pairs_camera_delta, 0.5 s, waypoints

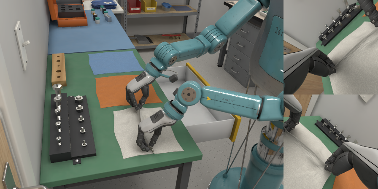R -19 44 1001, -4 85 53, -96 10 -24, 0, tips 15 36 124, 21 47 124, 6 45 125. L 25 163 861, -4 85 53, 97 -10 24, 0, tips 15 -44 124, 21 -58 125, 4 -57 125. Base. Camera 1430, 4 -85 -53

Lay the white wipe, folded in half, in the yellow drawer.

R: position x=+0 y=-7 z=-4 rotation rx=+0.2 ry=+0.2 rz=-0.2 thumb thumb_x=+2 thumb_y=+22 thumb_z=-8 index index_x=-2 index_y=-14 index_z=-7 middle middle_x=-1 middle_y=-7 middle_z=-4 | L: position x=+2 y=-5 z=-4 rotation rx=-0.2 ry=-0.2 rz=+0.2 thumb thumb_x=+1 thumb_y=-15 thumb_z=-6 index index_x=+0 index_y=+9 index_z=-3 middle middle_x=+0 middle_y=+4 middle_z=-1 | base forward=+0 left=+0 turn_left=+0.0
